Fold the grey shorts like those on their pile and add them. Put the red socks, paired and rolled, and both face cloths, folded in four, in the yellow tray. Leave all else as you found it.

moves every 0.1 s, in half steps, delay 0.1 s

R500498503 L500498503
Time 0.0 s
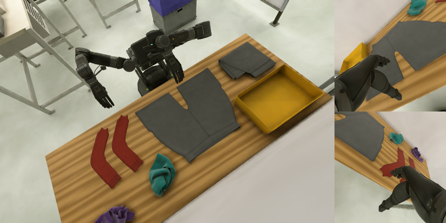C565 R372719377500600500551500414096t515488623i521606624m504606625r487607622l472604602e319698458 L481715410500600500449500586096t515512623i521394624m504394625r487393622l472396602e533686473

R500492503 L500494503
R500484506e491500489 L500482506e499498493
R498472507497500500500e483494486 L498470507497500500500e499492493
R498462507e480482486 L498462507e496480498
R500458506e481470484 L498460507499500498500e494472500
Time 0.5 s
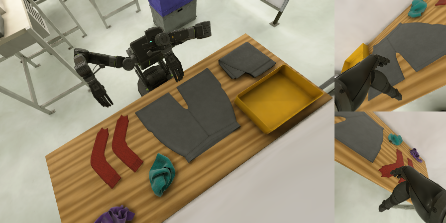C565 R371714378500600499551499414096t515488623i521606624m504606625r487607622l472604602e316697457 L480709411500600499449501586096t515512623i521394624m504394625r487393622l472396602e532684473

R501452504500500500500e483462483 L500450506e491466502
R500444503e486458483 L500444503e488464502
R500446503e488458486 L501448502e488464505
R501458502e489460491 L501460502e492468506
R503462503499500498500e488462492 L503462503e492468506
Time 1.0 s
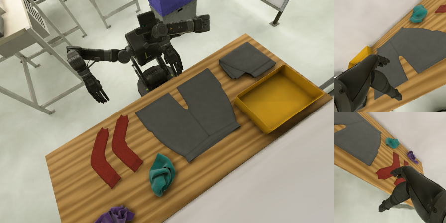C565 R371700378501600499551499414096t515488623i521606624m504606625r487607622l472604602e312685453 L480695411501600499449501586096t515512623i521394624m504394625r487393622l472396602e530674474

R501458502e486460493 L503458503e492462509
R500456503e491456492 L500456503e491460511
R500454503e492458491 L500456503e489464509
R501456502e492458491 L501458502e491464508
R501458502e494458492 L501458502e489462509
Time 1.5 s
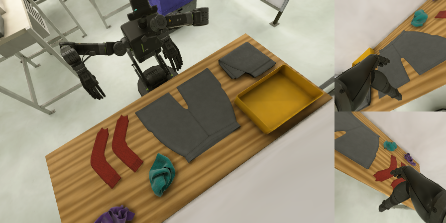C565 R371689378501600499551498414096t515488623i521606624m504606625r487607622l472604602e310674451 L480684411501600499449501586096t515512623i521394624m504394625r487393622l472396602e527663477

R503460503e495460494 L501460502e491466508
R503456503e496460493 L501458502e490468506
R501456502e496460493 L501460502e490466506
R501458502e495462494 L501460502e491466508
R501458502500500500500e498460494 L501458502e490466506
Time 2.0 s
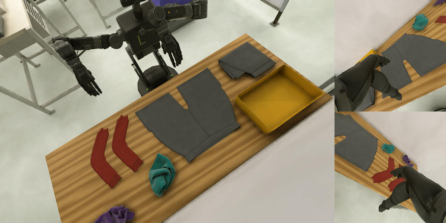C565 R371678378501600499551498414096t515488623i521606624m504606625r487607622l472604602e308662450 L480674411501600499449501586096t515512623i521394624m504394625r487393622l472396602e525654479

R501460502e498460494 L501460502e490468506
R501460502e496460495 L503462503e491468505
R501456502e497456497 L503460503e490466506
R501458502e499456498 L501458502500500500500e490468503
R503460500500500500500e499458498 L501460502e488470502
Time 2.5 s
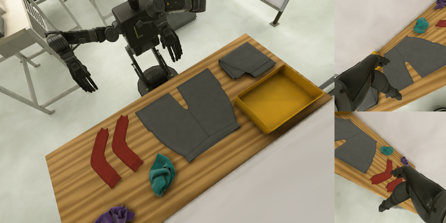C565 R371667378501600499551499414096t515488623i521606624m504606625r487607622l472604602e308650449 L480662410500600499449501586096t515512623i521394624m504394625r487393622l472396602e523645481

R503460500e499458498 L503462500e490472501
R504460502501500502500e499456498 L503462500e490472501
R504460502e499458498 L501462502501500502500e489474499
R503466500e497464500 L501468502e490480498
R500476500e496474498 L503480500e495488497
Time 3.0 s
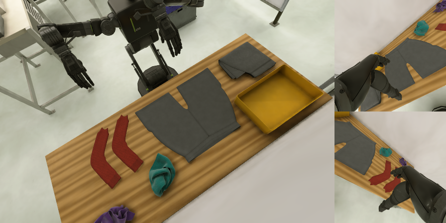C565 R372658377500600500551500414096t515488623i521606624m504606625r487607622l472604602e308638449 L481653410500600500449500586096t515512623i521394624m504394625r487393622l472396602e520638481

R501486502e497488497 L503488500e495498494
R504496502e499500496 Le496508493
hold
R501494502
hold
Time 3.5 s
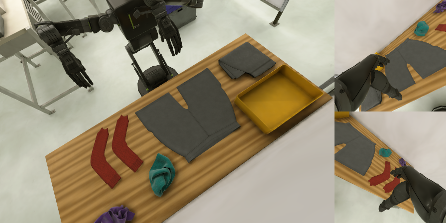C565 R372657377500600500551500414096t515488623i521606624m504606625r487607622l472604602e307637448 L481652410500600500449500586096t515512623i521394624m504394625r487393622l472396602e520639480

hold
L529504525499494498500e525492523
L559512544497486497500e550478552
L574514553497482497500e557474567
L569512554499482498500e546474563
L567512551499484498500e543472569
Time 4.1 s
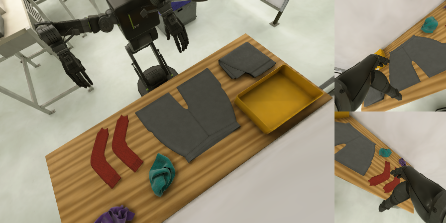C565 R372657377500600500551500414096t515488623i521606624m504606625r487607622l472604602e307637448 L493655418502600498440502580096t515512623i521394624m504394625r487393622l472396602e531635493

L567514551499484498500e537478565
L567514551499484498500
L567514551497484497500
L570514551497482497500
L570516551500482497500
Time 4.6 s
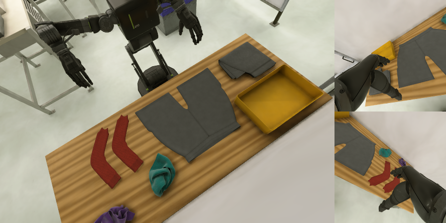C565 R372657377500600500551500414096t515488623i521606624m504606625r487607622l472604602e307637448 L511660431504600497429505570096t515512623i521394624m504394625r487393622l472396602e542635510

L568516552500484497500
L567514551497484497500e526514562
L567514551497484497500
L568514552497482497500
L568516549500482497500
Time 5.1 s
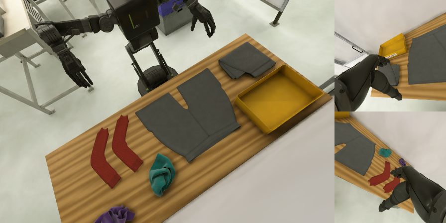C565 R372657377500600500551500414096t515488623i521606624m504606625r487607622l472604602e307637448 L529664445507600496419509558096t515512623i521394624m504394625r487393622l472396602e549640526

L568516549500484497500
L568516549497484497500
L568516549497484497500
L567516551497484497500e505518559
L567516551497482497500e502514558
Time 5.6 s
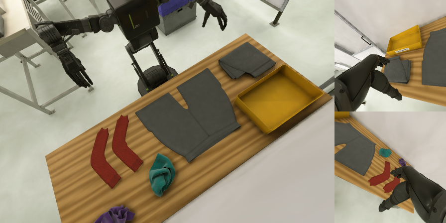C565 R372657377500600500551500414096t515488623i521606624m504606625r487607622l472604602e307637448 L548669458511599495411512544096t515512623i521394624m504394625r487393622l472396602e552647543

L567514548497482497500
L563514546499484498500
L540508529
L513502510
hold
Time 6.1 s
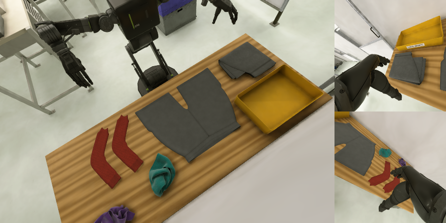C565 R372656377500600500551500414096t515488623i521606624m504606625r487607622l472604602e307637448 L562672469512599495406513533096t515512623i521394624m504394625r487393622l472396602e552650553

hold
hold
B501500500
B508500500
L503500500 B520500500
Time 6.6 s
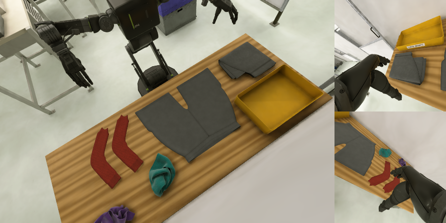C565 R372656377500600500551499414096t515488623i521606624m504606625r487607622l472604602e308637447 L562672468513599495407514533096t515512623i521394624m504394625r487393622l472396602e553650551

B534500500
B545500500
B553500500
B555500500
B554500500
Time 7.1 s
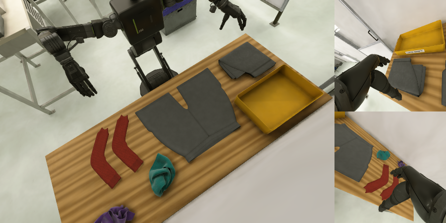C565 R384657357500600500551500414096t515488623i521606624m504606625r487607622l472604602e321637426 L574673448513599496406513533096t515512623i521394624m504394625r487393622l472396602e566650530

B548500500
B538500500
B526500500
B512500500
L495494510
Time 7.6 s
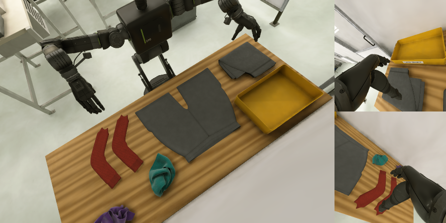C565 R395657338500600500551500414096t515488623i521606624m504606625r487607622l472604602e330637411 L585673430512599496406513533096t515512623i521394624m504394625r487393622l472396602e575650515

hold
hold
hold
hold
hold
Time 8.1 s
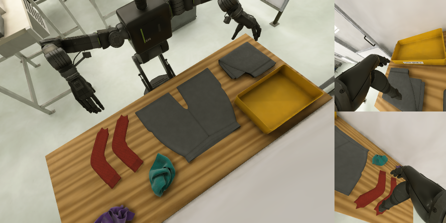C565 R395657339500600500551500414096t515488623i521606624m504606625r487607622l472604602e330637411 L585672431513599495406514533096t515512623i521394624m504394625r487393622l472396602e575650515

hold
hold
hold
B502506495
B508517485
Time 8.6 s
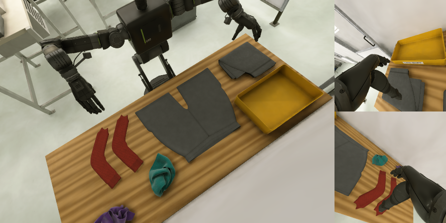C565 R394657339500600500551500414096t515488623i521606624m504606625r487607622l472604602e330637411 L585672431513599495407514533096t515512623i521394624m504394625r487393622l472396602e576650514

B514530472
B519541463
B523548456
B525552452
B524550454
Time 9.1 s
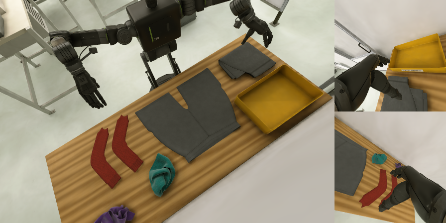C565 R399656349500600500540500408096t515488623i521606624m504606625r487607622l472604602e346636430 L600673415512599493411513544096t515512623i521394624m504394625r487393622l472396602e604650497

B522545459
B518536466
B512525476
B505512489
hold
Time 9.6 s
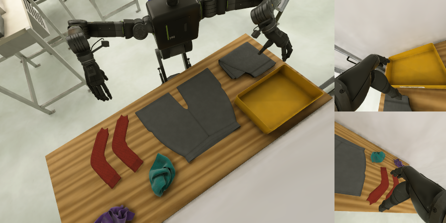C565 R405656356500600500528500404096t515488623i521606624m504606625r487607622l472604602e360637442 L612673396511599492418513556096t515512623i521394624m504394625r487393622l472396602e624650479

hold
hold
hold
hold
hold
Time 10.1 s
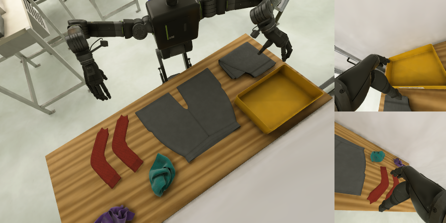C565 R404657357500600500528500404096t515488623i521606624m504606625r487607622l472604602e360637442 L611672396511599492418514556096t515512623i521394624m504394625r487393622l472396602e623650480

hold
hold
hold
R500500500
R502508499502502499500
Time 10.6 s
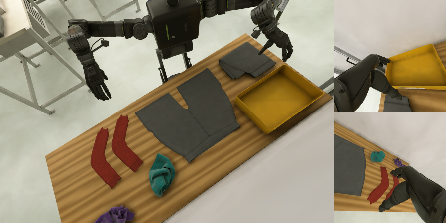C565 R404657357500600500528500404096t515488623i521606624m504606625r487607622l472604602e360637442 L611672396511599492418514556096t515512623i521394624m504394625r487393622l472396602e623650480

R500518497505502496500
R499530496506504495500
R499542496508506494500
R502554496509506492500e491550487
R508566494512506490500e492562481
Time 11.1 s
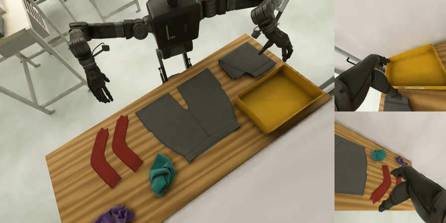C565 R404665356505600505524504403096t515488623i521606624m504606625r487607622l472604602e358645440 L611672396511599492418514556096t515512623i521394624m504394625r487393622l472396602e623650480

R518574493514506488500e496560477
R526582494515504487500e501566470
R540590495517504489500e504576468
R554594496517502489500e513580460
R570598498519500489500e521584456
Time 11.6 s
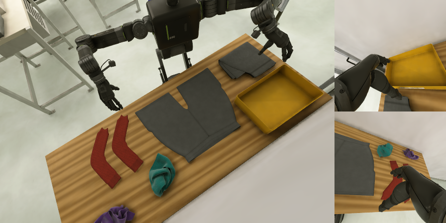C565 R412687355517597518521515403096t515488623i521606624m504606625r487607622l472604602e359664431 L611672396511599492418514556096t515512623i521394624m504394625r487393622l472396602e623650480

R588594501518498490500e531580447
R609590507518494490500e540580445
R622584514518490493500e550580442
R634576522515488495500e562574437
R647566530512486498500e572568436
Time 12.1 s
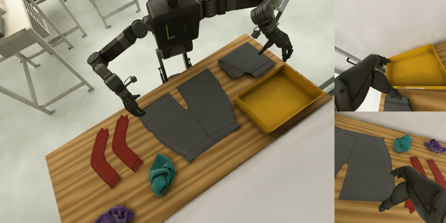C565 R440712357523590536528529408096t515488623i521606624m504606625r487607622l472604602e372686415 L611672396511599492418514556096t515512623i521394624m504394625r487393622l472396602e623650480

R654552539507484499500e583558434
R659540548504480499500e592550435
R663530561501478502500e601542437
R657518571497478503500e608530439
R648508579493476504500e609518446
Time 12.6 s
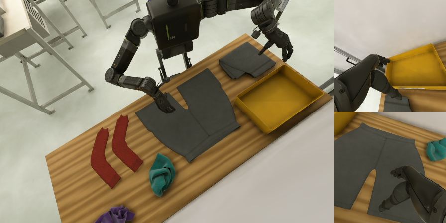C565 R486725372514589544545534417096t515488623i521606624m504606625r487607622l472604602e398698398 L612672396511599492418514556096t515512623i521394624m504394625r487393622l472396602e623650480

R642502587488474502500e616510451
R629494590486476502500e615500460
R616492596483476501500e616492467
R600488596480476501500e610484475
R589488598480478501500e608480482
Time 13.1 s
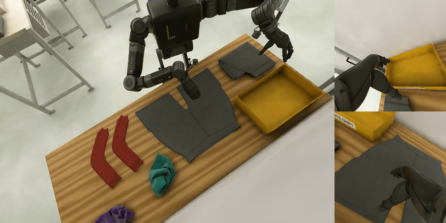C565 R518725394503594535561526425096t515488623i521606624m504606625r487607622l472604602e429698387 L612673396511599492418513556096t515512623i521394624m504394625r487393622l472396602e623650480

R573490592479480500500e599476489
R561492587479480497500e590474494
R549492582479480497500e584472500
R539494577480482498500e579472503
R531496568482484497500e569474507
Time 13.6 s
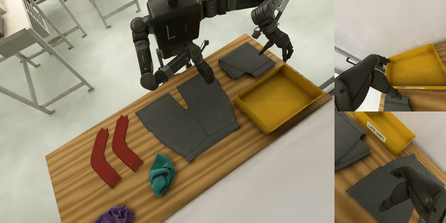C565 R536723417498599515574512434096t515488623i521606624m504606625r487607622l472604602e454690386 L612673396511599492418513556096t515512623i521394624m504394625r487393622l472396602e623650480

R524498559485486497500e557478509
R517496548487488498500e549480508
R511498541489490496500e539482509
R508498530492492497500e529486507
R504498520e521490506
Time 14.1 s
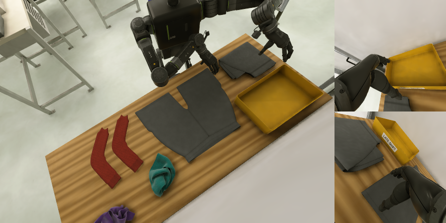C565 R542723430499600502582501442096t515488623i521606624m504606625r487607622l472604602e466685388 L612672396511599492418513556096t515512623i521394624m504394625r487393622l472396602e623650480

R501498510497498500500e511496504
hold
hold
hold
hold
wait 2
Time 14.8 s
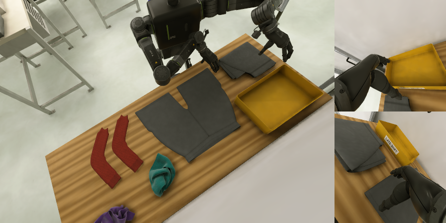C565 R543723432500600500583500444096t515488623i521606624m504606625r487607622l472604602e467684388 L612673396511599492418513556096t515512623i521394624m504394625r487393622l472396602e623650480

R497498503
R496496501
hold
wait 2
R497504503t500504501i500497501m500496500r500496500l500497502 L474504472501506502500t500497501i500503501m500504500r500504500l500503502
R498508504500502500500t500509501i500491501m500491500r500491500l500493504 L449514443503512503500t500491501i500509501m500509500r500510500l500507504
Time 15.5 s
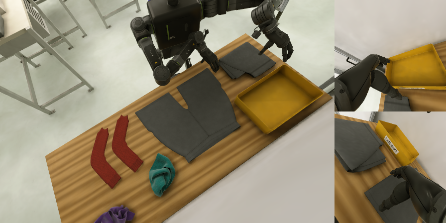C565 R542723432500600500583500444096t515489623i521605624m504606625r487606622l472604603e467685388 L610673394510599492419513557096t515512623i521395624m504395625r488394622l472396603e623650478

R498510501t500511501i500489501m500488500r500488500l500491504 L439520428505514503500t500488501i500511501m500512500r500512500l500509504
R497510500500502500500t500513500i500488500m500488500r500488500l501491504 L442524429505514503500t500489500i500512500m500512500r500512500l501509504
R497510503500502500500t500512500i500489500m500488500r500488500l501492503 L444526432503514503500t500489500i500511500m500512500r500512500l501508503
R498510504500502500500t500511500i500489500m500488500r500489500l500491502 L447530435501514504500t500489500i500511500m500512500r500511500l500509502
R498510504500502500500t500508500i500496500m500497500r500494500 L448536436503516503500t500491500i500503500m500502500r500506500l500506501e476502444
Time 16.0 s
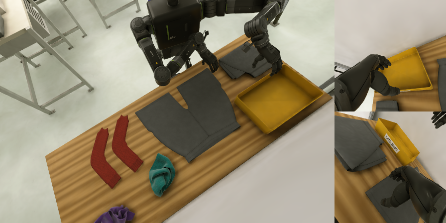C565 R542726432500600500582500442068t515506624i521588626m504588625r488588622l473591608e468687389 L596679377506600495426508567069t515496624i521412626m504412625r488412622l473409608e617650458

R498510504499502498500t500502500m500499500r500499500 L450540438504516505500t500498500i500501500m500501500r500501500
R498510504500504497500t500503500i500499500m500499500r500498500l500498500 L452542438504516505500t500498500i500502500m500501500r500502500l500502500
R497508503t501513499i500492499m500495499l500499500e499520508 L455546438504516505500t500487499i500508499m500506499
R497510503500502500500t500501500i500498500m500498500r500498500e498526510 L459552440503518503500t500499500i500501500m500502500
R497510503i500499500m500499500e498526513 L462558443503518503500t500496500i500502500m500502500
